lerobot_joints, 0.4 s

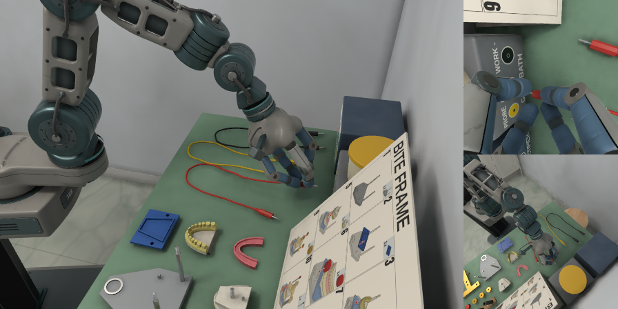R joints 6 -5 10 117 10 23 -123, 680 -78 66, 48 -17 -86, -35 86 -36, 22, tips 0 -29 157, 13 0 159, 0 13 159, -18 0 157. Torso joints 523. Base. Camera 533 -683 607, 1 78 -62, 100 -3 -2
{"j1.pos": 5.6, "j2.pos": -4.6, "j3.pos": 10.2, "j4.pos": 117.2, "j5.pos": 9.8, "j6.pos": 23.0, "j7.pos": -123.5, "grip.pos": 14, "thumb_x.pos": 0.0, "thumb_y.pos": -28.5, "thumb_z.pos": 157.4, "index_x.pos": 12.8, "index_y.pos": 0.0, "index_z.pos": 159.1, "middle_x.pos": 0.0, "middle_y.pos": 12.8, "middle_z.pos": 159.1, "ring_x.pos": -17.8, "ring_y.pos": 0.0, "ring_z.pos": 157.4, "t1.pos": 523.3, "forward.pos": 0.0, "left.pos": 0.0, "turn_left.pos": 0.0}

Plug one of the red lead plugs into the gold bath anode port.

{"j1.pos": 6.0, "j2.pos": -4.6, "j3.pos": 11.7, "j4.pos": 115.9, "j5.pos": 9.3, "j6.pos": 22.8, "j7.pos": -124.0, "grip.pos": 5, "thumb_x.pos": 0.0, "thumb_y.pos": -28.9, "thumb_z.pos": 157.4, "index_x.pos": 0.8, "index_y.pos": 0.0, "index_z.pos": 152.8, "middle_x.pos": 0.0, "middle_y.pos": 1.1, "middle_z.pos": 153.0, "ring_x.pos": -17.6, "ring_y.pos": 0.0, "ring_z.pos": 157.5, "t1.pos": 523.3, "forward.pos": 0.1, "left.pos": 0.0, "turn_left.pos": 0.0}
